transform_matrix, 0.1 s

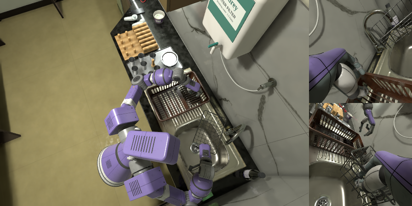R 438 -146 1088, 18 7 -98, 48 86 15, 0, tips 19 48 122, 25 54 127, 5 40 120, -10 44 55. L 572 219 1083, 15 -10 -98, -73 66 -18, 29, tips 15 -25 125, 24 -69 126, 6 -69 125, -10 -40 66. Base. Camera 137 -168 2293, 12 33 -94, 92 -39 -2
right matrix: -0.856 0.484 0.182 0.438 0.502 0.862 0.066 -0.146 -0.125 0.148 -0.981 1.088; gripper: 0.000; thumb: 0.019 0.048 0.122; index: 0.025 0.054 0.127; middle: 0.005 0.040 0.120; ring: -0.010 0.044 0.055
left matrix: -0.664 -0.732 0.152 0.572 -0.747 0.657 -0.101 0.219 -0.026 -0.181 -0.983 1.083; gripper: 0.029; thumb: 0.015 -0.025 0.125; index: 0.024 -0.069 0.126; middle: 0.006 -0.069 0.125; ring: -0.010 -0.040 0.066
base: 0.000 0.000 0.000

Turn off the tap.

right matrix: -0.856 0.482 0.188 0.439 0.502 0.862 0.071 -0.146 -0.128 0.155 -0.980 1.089; thumb: 0.019 0.074 0.108; index: 0.017 0.028 0.114; middle: 0.005 0.038 0.118; ring: -0.010 0.043 0.056
left matrix: -0.644 -0.753 0.137 0.570 -0.765 0.635 -0.111 0.226 -0.003 -0.176 -0.984 1.085; middle: 0.006 -0.069 0.126; ring: -0.011 -0.040 0.066
